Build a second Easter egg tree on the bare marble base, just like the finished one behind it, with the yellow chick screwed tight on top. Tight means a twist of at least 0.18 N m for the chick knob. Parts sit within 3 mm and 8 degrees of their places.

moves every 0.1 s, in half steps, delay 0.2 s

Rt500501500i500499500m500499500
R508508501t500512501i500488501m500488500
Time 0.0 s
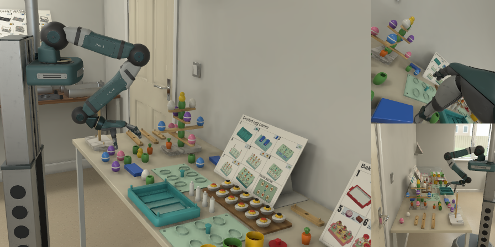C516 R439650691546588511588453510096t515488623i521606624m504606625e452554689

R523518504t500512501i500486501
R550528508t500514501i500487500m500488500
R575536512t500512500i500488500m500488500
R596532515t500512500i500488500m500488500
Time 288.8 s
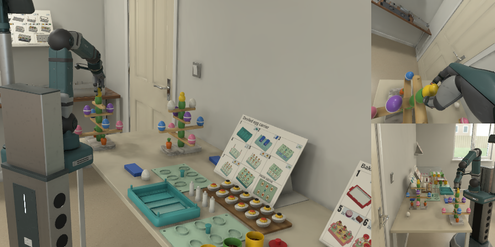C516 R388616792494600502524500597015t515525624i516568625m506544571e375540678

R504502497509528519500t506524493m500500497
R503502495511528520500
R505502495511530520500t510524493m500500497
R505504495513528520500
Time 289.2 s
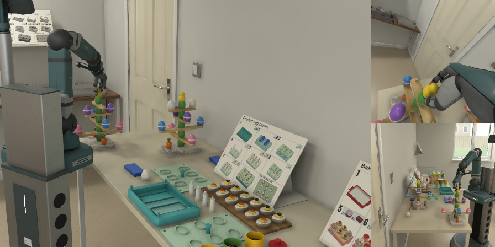C516 R388616792481598509543500590015t510526623i518568626m506544567e375540676

R505504495513528520500t513523493m500501497
R507504495515528520500
R507504493517526520500t514523493
R509504491517522518500
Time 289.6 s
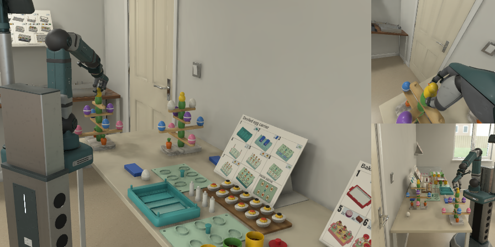C516 R388616792470593523560500580014t509527623i519568626m506544564e374539673

R509504491512518514500t503516495i500480493
R507504493507512509500t495503499i499495499
R505504495t491492501i501506501
R503504495t491491501i501509501
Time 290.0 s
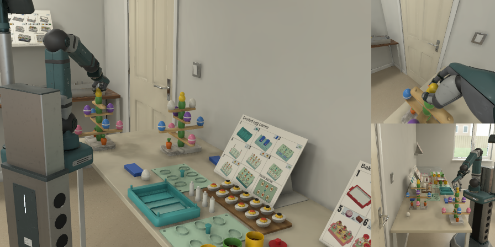C516 R388615792464585539572499569005t523533622i518562624m506545563e373540669

R502504498497496496500t492491501i501509501
R500498502489478480500t496492500i499508500m500499505
R497494507478458463500t498493501i497507500m500498507
R493494509475448455500t500496501i497503500m500498507
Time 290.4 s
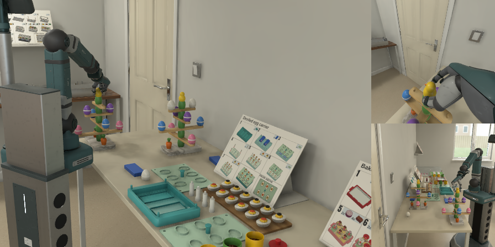C516 R389616791463584540573500569020t515523624i519571626m506545563e373540669

R493496507475444455500t501506501i497496500m500500507
R493498505475442457500t501507500
R493500505478444461500t501507500i499495500
R495502505486464476500t500506500i500494500
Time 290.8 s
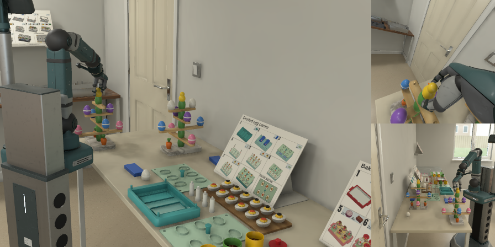C516 R389615792482597514543495590026t514518625i516576626m506543571e374539674

Ri500494500
R498500500t500500499i500496500
Rt501510497i502490497m500500499
R498502500500500500500t502520494i503480494m500500497
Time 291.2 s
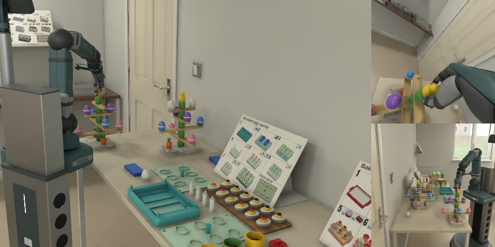C516 R388616792498600501517500598018t515524625i515570626m506543574e375540678

Rt503528491i504474491m500500497
R500500500501508506500m500500497
R502500500502518512500t502526492m500500497
R502500500504524515500m500500497
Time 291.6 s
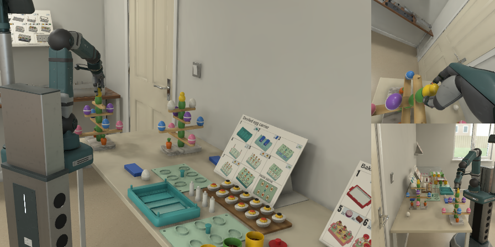C516 R388616792498600501518500598015t515525624i515569625m507543571e375540678

R504500497507528519500m500500497
R504500497507530519500
R504500497507528519500t507526492m500500497
R505500495509528521500
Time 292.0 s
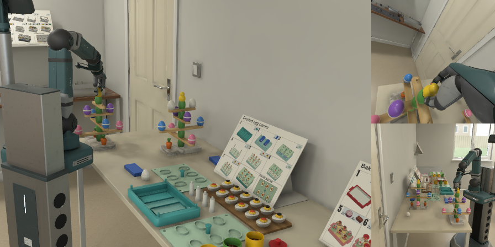C516 R388616792486599506536500593015t511526624i516568625m507543567e375540677

R505500495511530520500t511525492m500500497
R507502495513528520500
R507502495515528520500t515524493m500501498
R507500493517528520500
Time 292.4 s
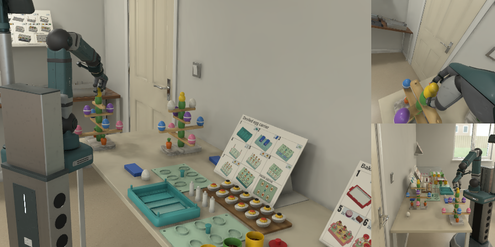C516 R388616792474595517554500584014t507527623i517569626m507543564e374540675

R509500493517526520500
R507500493515522518500t515525492m500501500
R509500493514518514500
R509500493509512509500t508524492
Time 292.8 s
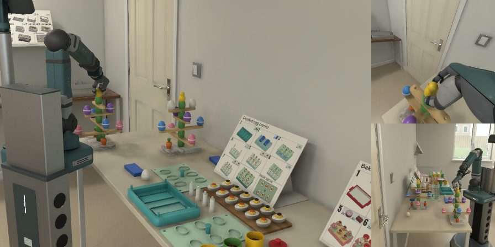C516 R388616792465588533569500573014t514527624i517569626m507544563e374539671

Rt498520493
Rt496520493i503475490
Rt494515495i502479492
R502500498500500500500
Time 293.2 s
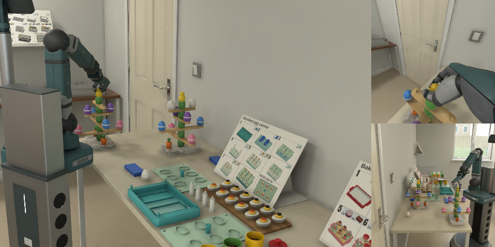C516 R388616792463583541573500568001t525536622i517561624m507545562e373540669

Rt493515495i503480492
Rt494517494i504479492
hold
Rt495515495i503481493
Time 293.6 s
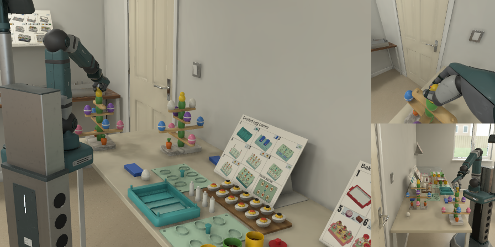C516 R388616792462583541574499568001t524537622i516560624m506546562e373540669

Rt497506498i499493497
Rt501498500i499503500m500499500
Rt501496500i499505500
Rt500494500i498506500
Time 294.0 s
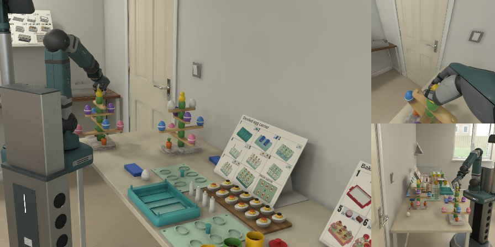C516 R388615792463583542574499568000t523538622i517558624m506546562e373540669

Rt497485501i498514500m500500503
Rt494485502i498513500m500499506
R501502496t493488502i498511500m500498511
Rt495494501i499507500m500496511
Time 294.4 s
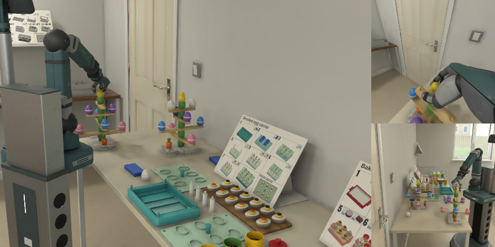C516 R388615792463583541573500568017t522527623i516573625m506546563e373540669

Rt497497500i500499500m499500511
Ri500496500m499501509
Ri501495500m500503507
Rm500502506
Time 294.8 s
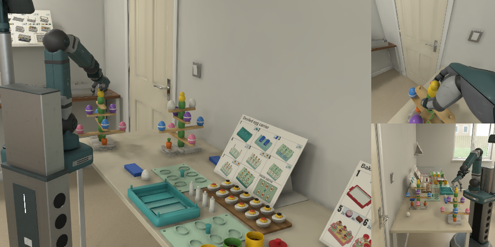C516 R389615791463583541574499568027t516518624i515579625m506542574e373540668

Rt499500500
Ri500496500
R497504505498498498500i500498500m500501501
R499502506487482484500t500499500m500501498
R501502506478462463500i500497500
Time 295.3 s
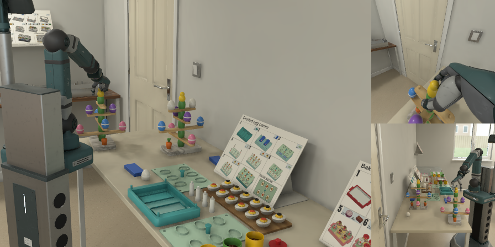C516 R389615791463583541574499568027t515518624i515578625m506543577e373540668

R501500508472450454500m500500498
R499500508472444454500t500503500i500499500
R497500509473442456500t500505500i499500500
R497504507473442458500i500501500
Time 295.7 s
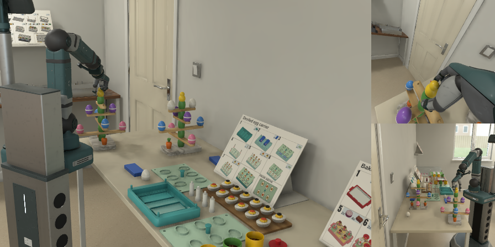C516 R390616791477595520552495585027t515517624i515577625m506543574e374539672

R497506505481458471500t500504500i500501500
R498506502492480487500t500504500
hold
Rt500504500
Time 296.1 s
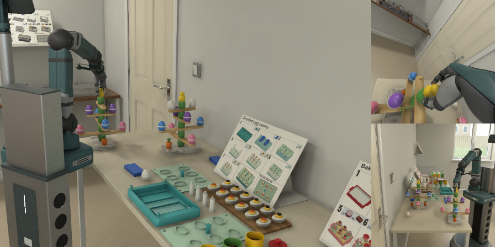C516 R391616791498600502520499598022t515523624i515577625m506543572e375540678

hold
Rt499500500i500498500
R498506502499506504500t500507498i501491499m500501501
R500506502500514510500t501516495i502482496m500501498
R502506500502522514500t503525492i503476494m500500497
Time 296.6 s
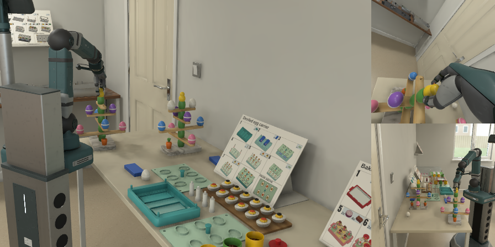C516 R391616791498600501520499598019t515525624i515576625m506543572e375540678

R504506499505526517500m500500497
R506506497507528519500t504524492i502479494m500500497
R506506497509528519500t505524492m500500497
R506506497509528519500m500500497
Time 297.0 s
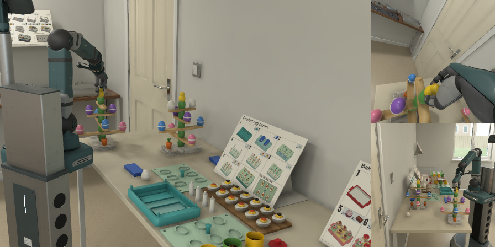C516 R390616791486599505537500593013t513528623i517570625m506544569e375540677

R508508497509528521500t508523492m500500497
R507508495511528520500
R507508495513528520500t511523493m500501498
R509508493515528520500
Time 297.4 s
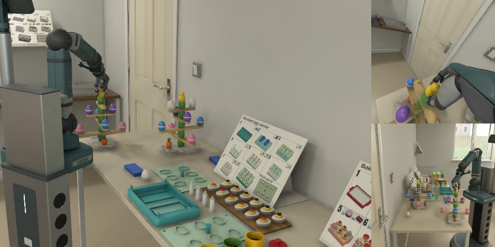C516 R390616791475595517555500584012t509529623i517570625m506544565e374539675

R511508490515526520500
R509508491515522518500t500519493i502477493m500501499
R507510491514518514500
R507510493508512511500t497518493
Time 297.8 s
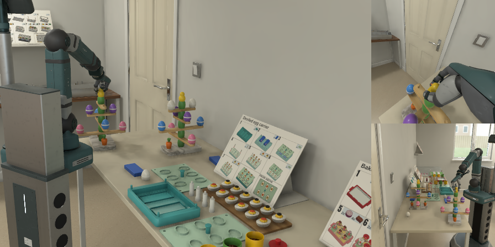C516 R390616791466588534570499572006t521535622i517567624m506545563e374539671

Rt496519493
hold
Rt495518493i501482493
R502500500500500500500
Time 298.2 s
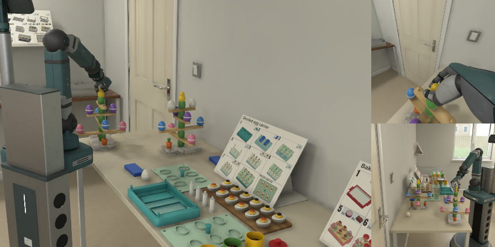C516 R391616792464583542575499566001t523538622i518562624m506546561e373540669

R502500500
Rt495518493i502483494
hold
Rt496516494i502487495
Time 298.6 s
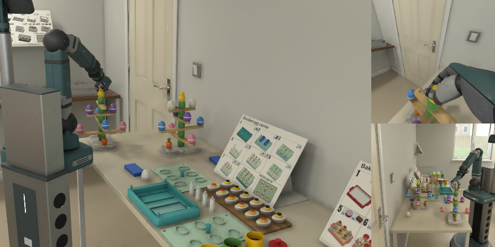C516 R391615792464583542575499566000t523541621i517557622m506546561e373540669

Rt498507497i501494497m500500501
Rt500499500i500501500m500499500
Rt500497500i500503500m500499500
Rt500495500i500505500m499500500
Rt496483502i499515502m500499503
Rt492478502i498520502m500499506
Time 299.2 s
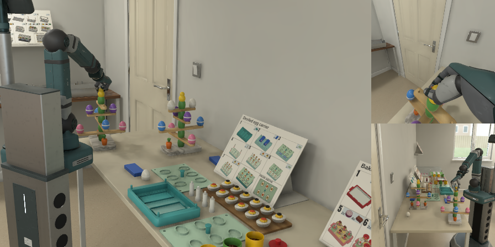C516 R391615792464583542575499566000t524540622i517557623m506546562e373540669

Rt489478501i498519501
Rt493488501i499511501m500500506
Rt498498501i500499501m500500506
Ri500494501m500500505
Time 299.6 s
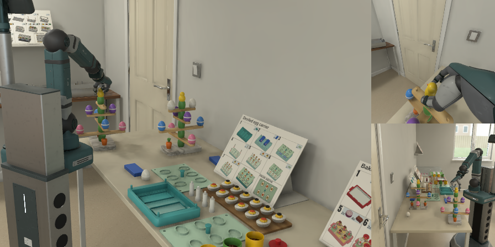C516 R391615791464583542575499566027t518519624i515578625m506544567e373540669

Rt500503500m500499504
Rt500502500
hold
hold
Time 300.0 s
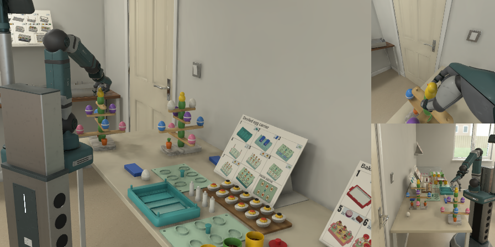C516 R391615791464583542575499566028t515517625i515577626m506544573e373540669

R500500500497496496500
R500502500487478480500
R500502500476460463500
R498500502473450456500
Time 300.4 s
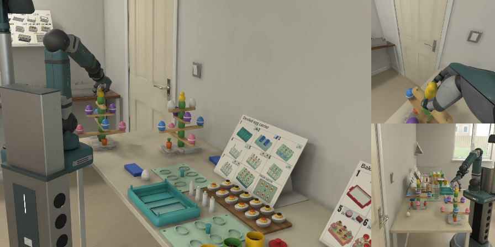C516 R391616791465585539573499569026t515518625i515576626m506543574e373540669

R497500505473444456500t500505500i500494500
R495500505475442457500
R495500505476446463500i500493500
R496504503484466476500t500504500i500498500
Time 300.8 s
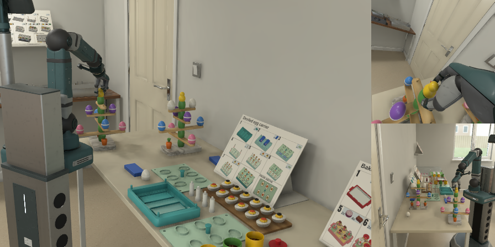C516 R392616791485598511540496591023t515520625i515573626m506543574e374539674

R496504501494486491500t499505500i500498499
R498504498
Rt500505500
R498506500t501504499i501493499
